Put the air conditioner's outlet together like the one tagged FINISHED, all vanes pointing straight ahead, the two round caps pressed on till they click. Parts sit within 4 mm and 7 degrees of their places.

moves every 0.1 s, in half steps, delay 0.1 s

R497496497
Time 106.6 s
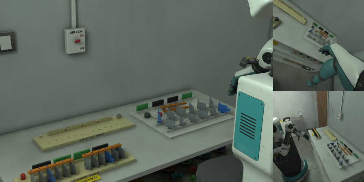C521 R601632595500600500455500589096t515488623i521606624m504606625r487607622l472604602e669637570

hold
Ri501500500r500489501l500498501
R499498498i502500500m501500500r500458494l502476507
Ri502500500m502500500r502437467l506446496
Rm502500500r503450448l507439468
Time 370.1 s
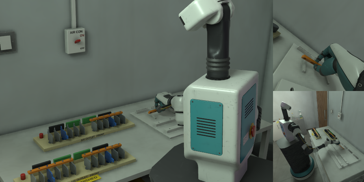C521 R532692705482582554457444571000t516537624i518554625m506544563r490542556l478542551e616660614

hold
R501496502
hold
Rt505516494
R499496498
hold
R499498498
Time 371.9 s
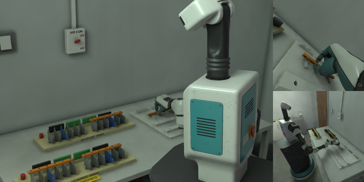C521 R532696706483581556453443568000t517537624i517555626m506544563r490542556l478542551e614662612

Rt501497500i501503500
Rt501495500i501505500
Rt499493500i499508500m500501503r500500503l500499504
Rt498495500i498506500m500500506r500499504l500499503
Rt498498500m500500506r500500505l501498506
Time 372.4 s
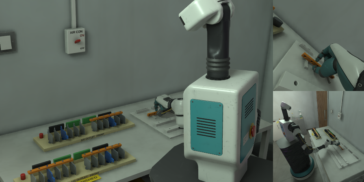C521 R532696706483581556453443568008t517530624i518562626m506545565r490542558l478541553e614662612

Rt498500500m500499504r500499505l500499503
R500498496i499500500m500500502r500500503l500500503
R502498495m500500502r500500502l500500502
R503496492m500500502r500500502
R505494491m500500502
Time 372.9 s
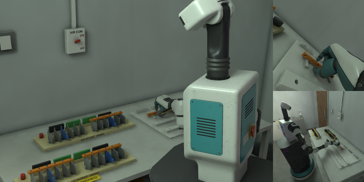C521 R533696705483581556453443568010t515529624i516564626m506544571r490542564l478540558e615662612

R506496489m500500502l501500501
R508496488m500500502r500499501
R508496488
R506492489m500500502r500499501
R505486491
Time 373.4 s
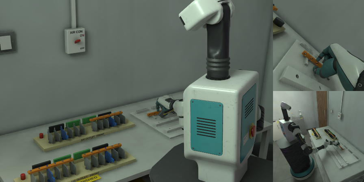C521 R535695702483581556453443568010t515529624i516564626m506544574r490540566l479539559e619659613

R505480491
R504470494
R501462497497500499500
R502472505487498495500
R504486514476498491500
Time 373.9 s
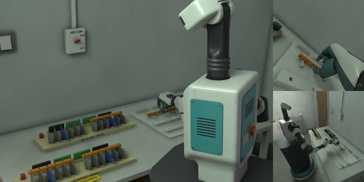C521 R536689702484583553452447570010t515529624i516564626m506544575r490540566l479539559e623649618

R504492518472496491500
R503492516469496490500
R506494517469496490500
R504494518469498490500
R506494517469498490500
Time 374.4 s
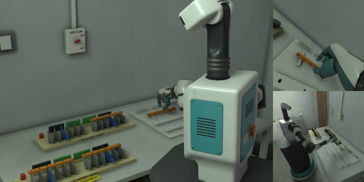C521 R537689707491595529446471579010t515529624i516564626m506544575r490540566l479539559e619642625

R504494514472496491500
R502496505481498493500
hold
hold
R501496497
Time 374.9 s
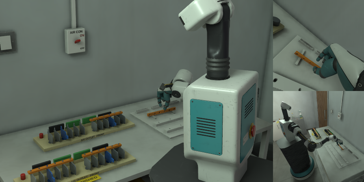C521 R538689708496599515444485581010t515529624i516564626m506544575r490540566l479539559e614643627

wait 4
R500496496
hold
hold
hold
R503496501491500500500t500492500i500508500
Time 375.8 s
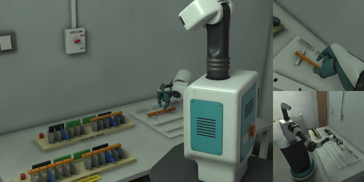C521 R537689708496599515444485581010t515529624i516564626m506544575r490540566l479539559e614643627

R503498503483502497500
R504498505480504494500
R503502503480504494500i499502500
R503508501
R501514497
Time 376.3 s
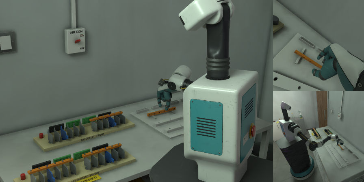C521 R538691709499600500446499584021t515522624i515572626m506544575r490540566l479539559e607647628

R503518497
R501516497500500500500
R501516497
R499510498
R501504497
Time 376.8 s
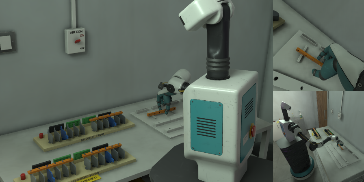C521 R538696709499600500446500584022t515522624i515572626m506544575r490540566l479539559e605650627

hold
hold
hold
R500494496
R501492493501502497500
R503490492
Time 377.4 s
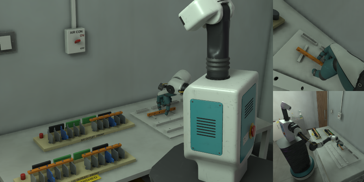C521 R539696708500600500446500584022t515522624i515572626m506544575r490540566l479539559e605651626

R505488491
R505488491
R505488491
R504488489
R506490489
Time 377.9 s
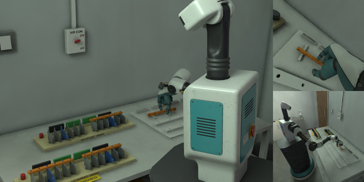C521 R540694707500600500446500584022t515522624i515572626m506544575r490540566l479539559e608648627

R506490489
R506492489
R507490490
R505490491
R501488502
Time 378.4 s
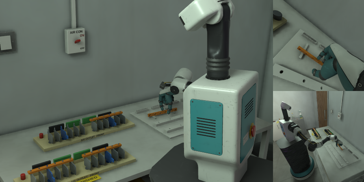C521 R541692705501600500446500584022t515522624i515572626m506544575r490540566l479539559e613643628

R494488511
R489486518
R487486519
R492490510
hold
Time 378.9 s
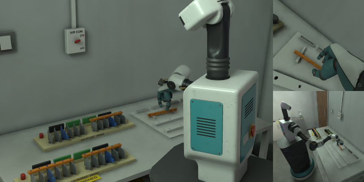C521 R539690709500600500446500584022t515522624i515572626m506544575r490540566l479539559e607647628

hold
hold
R485492505499496507500t500505500i500494500
R468486512496492515500
R451482518493488523500t500505500i500493500
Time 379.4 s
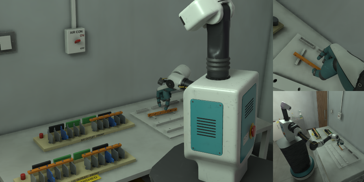C521 R535689710495600499444499583016t515525624i515568626m506544575r490540566l479539559e603649628

R440482518492486526500t500504500i500495500
R431484518493486527500t500504500
R430486514494486527500t500501500i500496499
R441494509497488523500t500505499i501493498m500500498r500500498l500500499
R460504503498492516500t500501500i500501500m500499500r499500500l500499500
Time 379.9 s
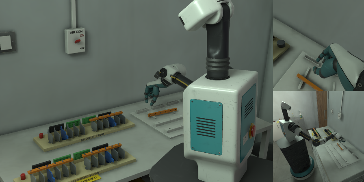C521 R518687715474596490435490576008t515530624i516560625m506544574r490540566l479539559e585650631

R480504500500496509500
Rm500500501r500500501l500500501
hold
hold
R500496496
B500501499
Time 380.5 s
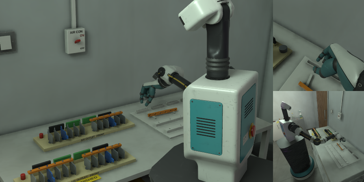C521 R515688715470595489434488575008t515530624i515563626m506544575r490540566l478539560e582650631

B503508489
B507519472
B511530455
B513536447
B513536448
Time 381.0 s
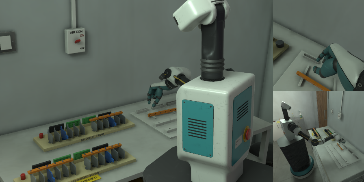C521 R526688713470595492442488580008t515530624i515563626m506544575r490540566l478539560e585651624

B510528460
B505515478
hold
hold
hold
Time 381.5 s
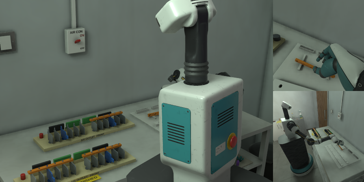C521 R538688709469595495450488586008t515530624i515563626m506544575r490540566l478539560e587650614

hold
R494490492
hold
hold
hold
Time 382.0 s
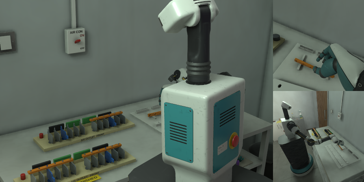C521 R538688709469595495450488586008t515530624i515563626m506544575r490540566l478539560e588650614

R504510500498500496500
R505524502498502495500
R503532501496502495500
R501528497
R500522496
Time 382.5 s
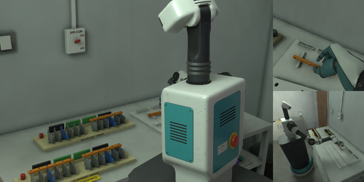C521 R538694710472596493450492586008t515530624i515563626m506544575r490540566l478539560e584651614

R500514496502500499500
R501504497
hold
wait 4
R502494495
hold
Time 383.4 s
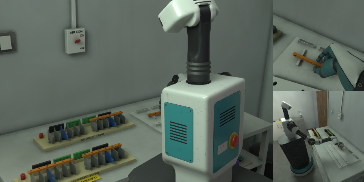C521 R539697710472596494450491586008t515530624i515563626m506544575r490540566l478539560e583651614

hold
hold
Rt500505500i501495500
hold
Rt500505500i501494500
Rt500504500i500494500
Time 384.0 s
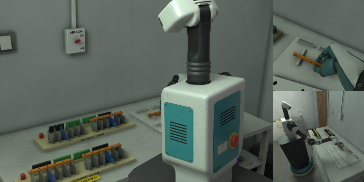C521 R539697710472596493450491586002t515534624i516559626m506544575r490540566l478539560e583651614

Rt500504500i500494500
Rt500502500i500496500
Rt500504499i501495498m500500499
Rt501508497i502491496m500500497r500500497l501500497
Rt501510496i502490495
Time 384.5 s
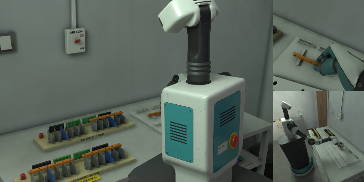C521 R539697710472596494450491586000t515536625i516555626m506544573r490540565l479539559e583651614

Rt501512496i502489496m500500497r500500497
R500490496m500500497r500500497l501500497
R500484496t501511497m500500497r500500497
R500482496503498503500t501510497m500500497r500500497
R500488496510496507500m500500497r500500497l500500498
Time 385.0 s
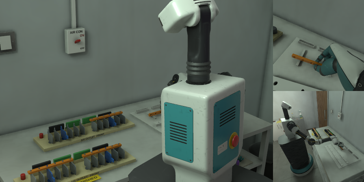C521 R539695710471596494450490586000t515537624i517555626m506544569r490540560l479539555e584651614

R502492495517494512500
R503494497523494516500m500500497r500501498l500501498
R503494497526494519500
R502496495526492519500m500500497r500501498l500501499
R502496495526490519500
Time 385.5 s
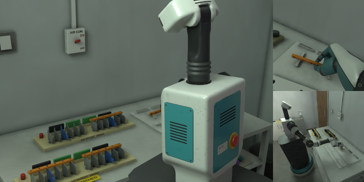C521 R539694710458590510448467579000t515537624i517555626m506544565r491541558l479540552e595653610

R500496496527492521500
R503498497527492521500m500501499r499501499l500501499
R503500497526492519500
R503498497526492519500
R500498496525492517500t502510497r500502499
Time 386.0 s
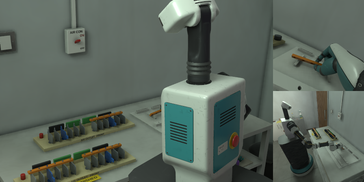C521 R539695711444579525450444566000t515537624i517555626m507545563r490542556l478542551e600652609

R498498496525492517500
R498498496523492516500
R498496496517496512500
R500494496509498505500
hold
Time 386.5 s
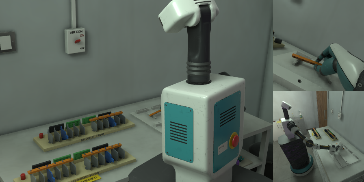C521 R538695712433566535455427552000t515537624i517555626m507545563r490543556l478542551e595651612

hold
hold
R498498496496502502500
R498504496494504505500
R500504496494506505500
R500502496495506502500
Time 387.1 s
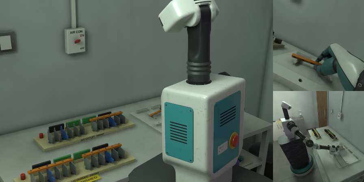C521 R538696712432565534457428554000t515537624i517555626m507545563r490543556l478542551e594651612

hold
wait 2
R499496494t501505498i500495498
Rt500499500i500499500
Rt500498500i500502500
Rt500496500i500504500
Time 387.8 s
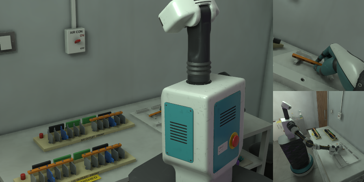C521 R538697711433566534459428556000t515535624i516556626m507545563r490543556l478542551e595652611

Rt500495500i499506499m500500502r500499502l500499501
Rm500500504r500496503l501497503
Rt500495501i499503500m500499504r500499505l500498505
Rt500495501m500499507r500499504l500499503
R502494495t500494501m500500504r500500506l500500502
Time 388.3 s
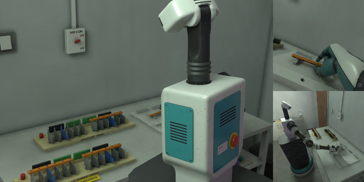C521 R538697711433566534459428556005t515533624i515562625m507544568r490541560l478539555e595652611

R503496492m500501504l500501503
R507494490t500494501m500500502r500500504
R508494488m500500502l501500502
R508492488t499494501m500500502l501500501
R508492488t499494501
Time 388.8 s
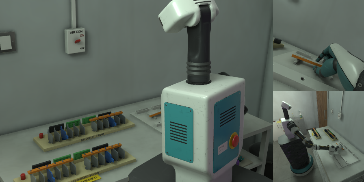C521 R540697710433566534459428556007t516531624i515562626m507544573r490540566l479540558e598652610

R509490487m499499501l500500501
R509488487t499495501m499499501
R506482489l500499501
R503474492t499498501
R500474496496500495500t500504500
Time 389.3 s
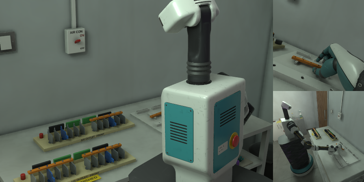C521 R542694708433566534459429557012t515526625i515562625m506543574r490540566l479539560e604650608

R497480497491500484500t500506499
R493482499487500475500
R490482502488500473500
R491484504488502474500
R491486504486502473500
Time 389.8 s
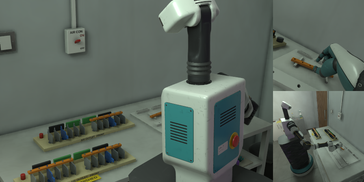C521 R540691709447580527446444563006t515531624i515562625m506543574r490540566l479539560e606649608

R491486504485502472500
R491488504484502470500
R493490503483502468500
R493492503485502467500
R493494503486502469500
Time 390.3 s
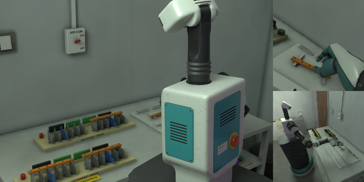C521 R539690710471594515435469570006t515531624i515562625m506543574r490540566l479539560e596652611

R491496504484500470500
R491496504484500470500
R491498504484500470500
R492500501487502471500
R493496499492500482500
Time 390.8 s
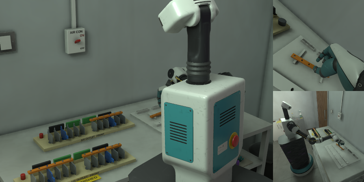C521 R538691711496600501431497573006t515531624i515562625m506543574r490540566l479539560e575649616

hold
hold
hold
hold
hold
Rt500496501i499506501
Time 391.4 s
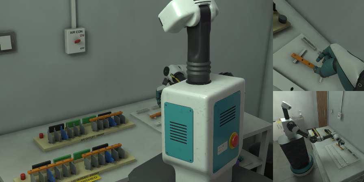C521 R538690711499600500431500573006t515531624i515562625m506543574r490540566l479539560e573648617

Rt500483503i499521503
Rt500468502i499532501
Rt501465498i500535496
Rt501473495i501523495
hold
